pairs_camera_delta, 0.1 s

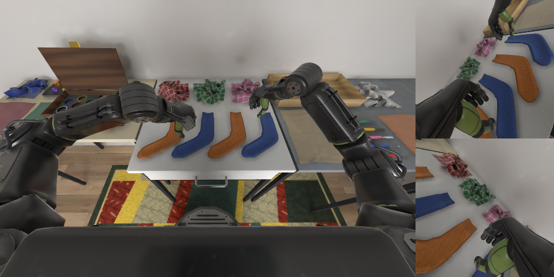R 202 -117 577, 0 58 81, -31 -78 55, 36, tips 15 21 124, 21 72 125, 4 73 125, -12 73 122, -27 75 109. L -75 -30 490, 0 57 82, -47 73 -50, 36, tips 15 -21 125, 21 -72 125, 4 -73 125, -12 -72 122, -27 -75 109. Base. Head 0 55. Camera 1291, 0 -57 -82

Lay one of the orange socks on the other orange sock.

R: position x=-17 y=-8 z=+17 rotation rx=+0.5 ry=+0.6 rz=+0.8 grip=+1 thumb thumb_x=+0 thumb_y=+0 thumb_z=+0 index index_x=+0 index_y=+0 index_z=+0 middle middle_x=+0 middle_y=+0 middle_z=+0 ring ring_x=+0 ring_y=+0 ring_z=+0 little little_x=+0 little_y=+0 little_z=+0 | L: position x=+25 y=+14 z=+6 rotation rx=+0.0 ry=+4.5 rz=+6.4 grip=-1 thumb thumb_x=+0 thumb_y=+0 thumb_z=+0 index index_x=+0 index_y=+0 index_z=+0 middle middle_x=+0 middle_y=+0 middle_z=+0 ring ring_x=+0 ring_y=+0 ring_z=+0 little little_x=+0 little_y=+0 little_z=+0 | base forward=+0 left=+0 turn_left=+0.0 | head pan=-0.2 tilt=+0.0
